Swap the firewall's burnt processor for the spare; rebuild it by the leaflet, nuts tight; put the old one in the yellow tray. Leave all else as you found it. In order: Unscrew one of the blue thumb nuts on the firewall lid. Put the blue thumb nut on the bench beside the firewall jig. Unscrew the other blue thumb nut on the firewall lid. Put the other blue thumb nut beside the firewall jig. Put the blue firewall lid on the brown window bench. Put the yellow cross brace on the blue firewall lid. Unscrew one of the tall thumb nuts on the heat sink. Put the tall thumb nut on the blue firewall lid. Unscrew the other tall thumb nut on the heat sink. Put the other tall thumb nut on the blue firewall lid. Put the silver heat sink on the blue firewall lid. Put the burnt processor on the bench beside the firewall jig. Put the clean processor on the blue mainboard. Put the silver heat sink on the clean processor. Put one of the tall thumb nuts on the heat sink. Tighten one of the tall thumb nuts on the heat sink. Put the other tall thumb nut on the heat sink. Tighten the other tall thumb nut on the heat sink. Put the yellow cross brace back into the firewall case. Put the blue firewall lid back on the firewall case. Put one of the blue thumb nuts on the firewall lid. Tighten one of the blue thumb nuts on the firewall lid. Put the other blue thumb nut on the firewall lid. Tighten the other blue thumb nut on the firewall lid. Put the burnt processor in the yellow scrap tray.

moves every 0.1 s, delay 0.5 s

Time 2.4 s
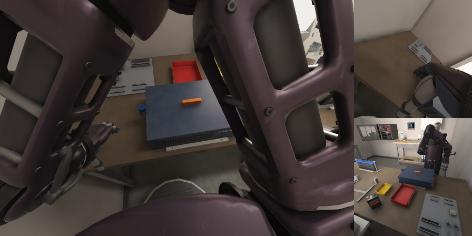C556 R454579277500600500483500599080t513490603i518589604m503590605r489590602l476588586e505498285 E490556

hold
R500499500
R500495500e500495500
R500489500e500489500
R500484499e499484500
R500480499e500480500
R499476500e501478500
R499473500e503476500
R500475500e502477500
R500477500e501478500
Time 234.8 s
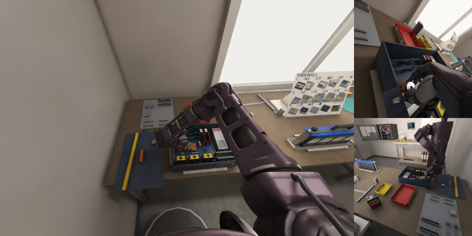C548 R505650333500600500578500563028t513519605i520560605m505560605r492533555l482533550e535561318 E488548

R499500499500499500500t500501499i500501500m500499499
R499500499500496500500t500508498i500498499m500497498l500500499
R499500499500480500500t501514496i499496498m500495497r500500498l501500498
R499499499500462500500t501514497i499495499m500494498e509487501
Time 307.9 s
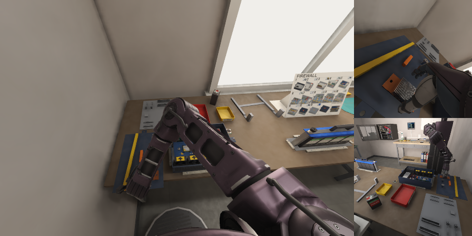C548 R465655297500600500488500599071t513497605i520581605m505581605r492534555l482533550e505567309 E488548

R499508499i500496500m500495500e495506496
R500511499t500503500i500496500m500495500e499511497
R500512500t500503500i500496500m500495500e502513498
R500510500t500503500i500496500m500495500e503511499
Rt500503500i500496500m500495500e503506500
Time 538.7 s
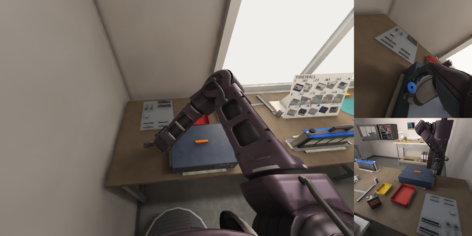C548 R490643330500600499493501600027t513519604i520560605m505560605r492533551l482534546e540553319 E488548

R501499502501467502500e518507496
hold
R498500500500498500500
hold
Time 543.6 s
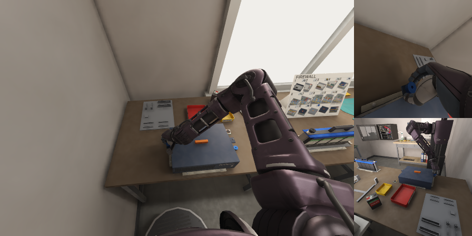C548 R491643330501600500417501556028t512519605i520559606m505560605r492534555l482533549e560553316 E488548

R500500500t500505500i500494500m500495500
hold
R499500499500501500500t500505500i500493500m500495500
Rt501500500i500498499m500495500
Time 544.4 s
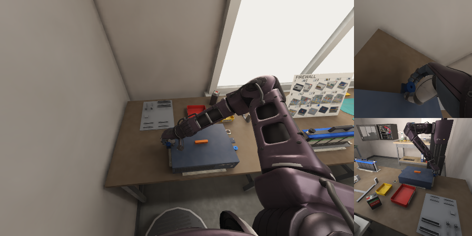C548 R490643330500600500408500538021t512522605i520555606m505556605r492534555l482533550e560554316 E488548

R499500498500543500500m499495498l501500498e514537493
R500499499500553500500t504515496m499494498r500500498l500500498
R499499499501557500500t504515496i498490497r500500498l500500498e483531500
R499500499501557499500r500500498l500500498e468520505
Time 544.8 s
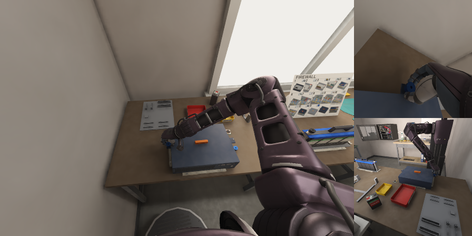C548 R490643330500600500409500541019t512523604i520554606m506554605r492534555l482533549e561555316 E488548

R498500498500556500500r500500498l500500498e447494512
R498500498500556500500r500500498e427462515
R499500499500556499500e420453508
R499499500501557498500t505514496r500501498l500501499e430465498
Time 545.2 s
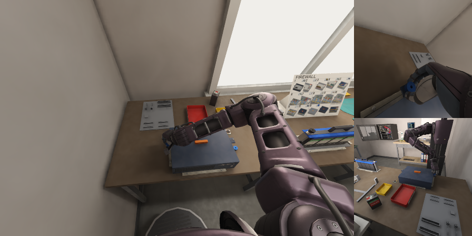C548 R490643330500600500456500590017t511524604i521554606m505554605r492534552l482533546e561569314 E488548

R500499500501558498500e443480493
R500499500500557499500e456491491
R499499500500553500500e468497492
R499499500500534500500r499501499l500501499
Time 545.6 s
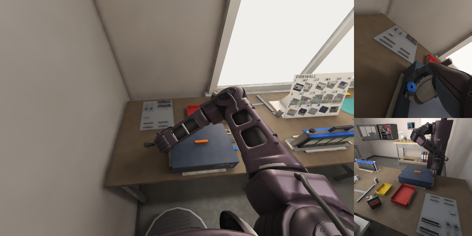C548 R490643330499600499534501594017t510524604i521554606m505554605r492534549l482533544e535558318 E488548

R499499500500513500500
hold
hold
Rt502508498i499495498m500497499
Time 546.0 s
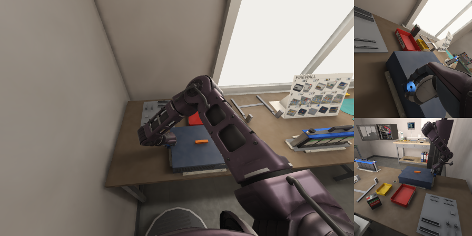C548 R491644330500600500591500541017t511523604i521553606m505553605r492534548l482534544e517554316 E488548

R499499500501496500500t499500500i500499500m500499500
R499499500501478500500t500498500i500502500m500502500
R499499500500457500500t500496500i500504500m500504500
R500500499500446499500t501496500i500505500m500505500e518489505
R500500498500444500500e533500508
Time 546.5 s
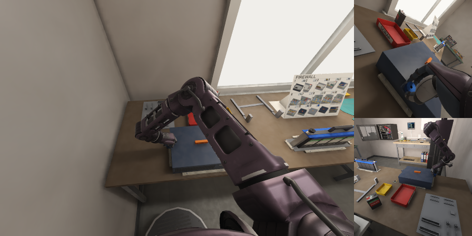C548 R490644330500600500595500530017t511523604i521554606m505553605r491535547l482535543e516555315 E488548

R500500498499444500500t501499500i500503500r500500502l500499503e551510510
R500499499500444500500t501501500i499501499r500499503e555511508
R500499499500445501500t501501500r501498504l501498505e556509503
R499501498500445501500m501500500r500499505l500500503
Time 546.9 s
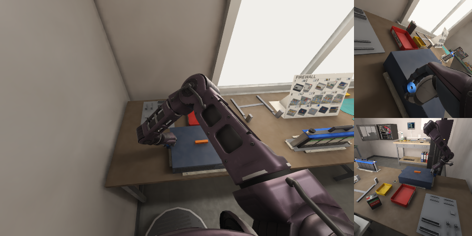C548 R490643331500600500575500566024t511520605i521557606m505557605r491535547l482535543e520551316 E488548

R499500499500445501500l500500502
R499499500500444500500r500501503l500500501
R500500500500444500500r500500502
R500500500500448500500l501500501
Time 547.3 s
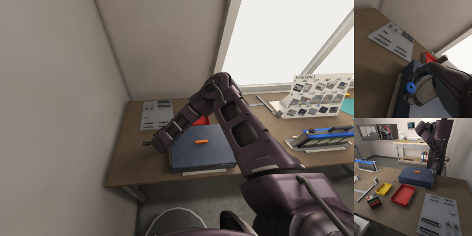C548 R490644330501600500503500600028t512519605i520560605m505559605r491534550l481534545e540554319 E488548

R500499501500467501500e531518494
R500499501500487501500l500500501
R501499500
hold
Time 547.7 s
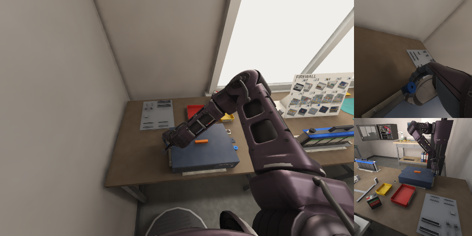C548 R490643330501600500430500571028t512519605i520560605m506559605r492534554l482534548e553549318 E488548

hold
hold
Rl501499500
Rt500505500i500496500m500495500
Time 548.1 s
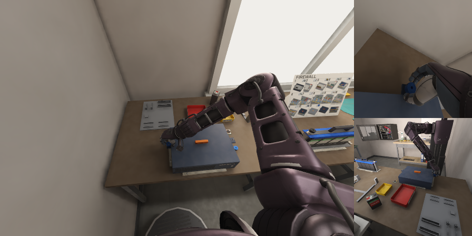C548 R490643330499600500408499538028t512519605i520560605m506559605r492534555l482533549e560554316 E488548

hold
R500500499500501499500t500505500i500496500m500495500
Rt500499500i500496500
Rt500499500i500496500m499500500
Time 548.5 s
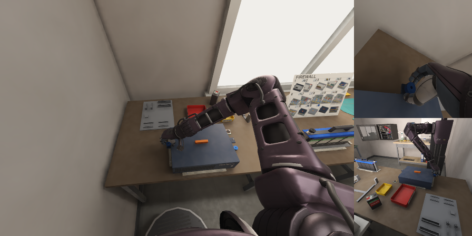C548 R490643330500600500408499538028t512519605i520560605m506559605r492534555l482533550e561554316 E488548

Rt501506499i500499500m500497499
R499500499500512500500t501512497i499497499m500494498r500500498l500501498
R499500499500534500500t501512497i499496499l500500498
R499500499500550500500t502512497i499496499r500500497l501500498e509539494
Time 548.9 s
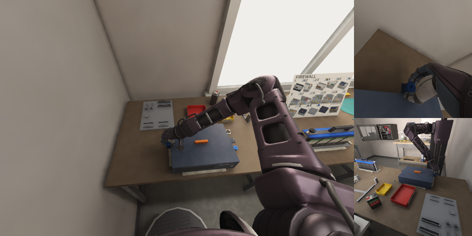C548 R490643330500600500408500539021t512522605i520556605m506555606r492534555l482533550e560554316 E488548

R499499499500556500500t503513497i499495499m499494498l501500498
R499499499501556500500t502513496i499494498m499493497r500500498e477529501
R499500499501556500500t502514496r500500498l500500498e461511507
R498500498500556500500r500500498l500500498e436478514
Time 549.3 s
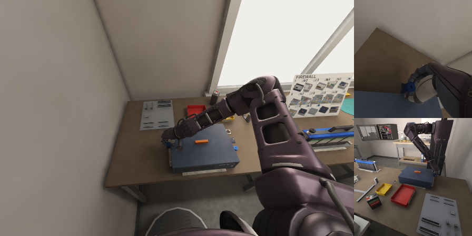C548 R490643330500600500414500550019t512523605i520555605m506554605r492534554l482533548e563559315 E488548

R498500499500557499500r500500498e419456512
R499499500501557498500t503513496i499493498r500500498l500501498e421457503
R500499500501557498500e437473495
R500499500501557499500e452486492
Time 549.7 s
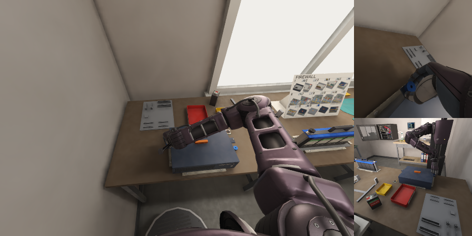C548 R490644330500600499474501597018t512524604i520555605m505554605r492533552l483533546e555571315 E488548

R500499500501557500500r500501499l500501499e462493491
R499498500501544500500e474498494
R499499500500522500500
hold
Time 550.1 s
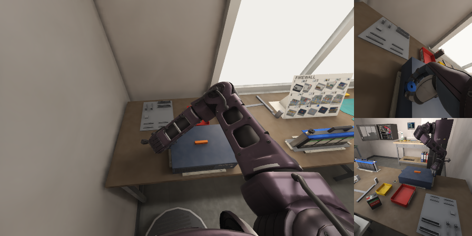C548 R491644330500600499553501585018t511524604i520555605m505554605r492533549l482534544e526556318 E488548

Rt503514496r500501499
hold
Rt502507498i500497499m500497499
Rt500499500i500499500m500499500r500499501
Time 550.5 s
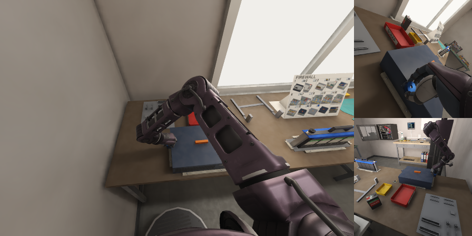C548 R491644330500600500595500532018t512524604i520555605m505554605r492534548l482535543e516554315 E488548

R500499500500488499500t500498500i500502500m500502500
R500499500500466500500t500497500i500504500m500504500e507490502
R500499499500450500500t500498500
R500499498500445500500i500502500e527493507
R500499498500445500500e544508510
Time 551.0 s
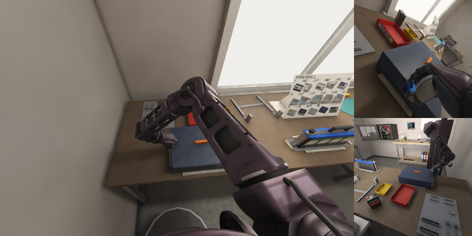C548 R490644330500600500595500530019t511523604i520555605m505554605r492535547l482535543e516554315 E488548

R500501499500445501500e553513509
R500501499500444501500t501499500m500501500r500500503l500499503e554510505
R499500499500444501500l500499502
R499500499500444500500i500501500m500501500r500500505l500499505
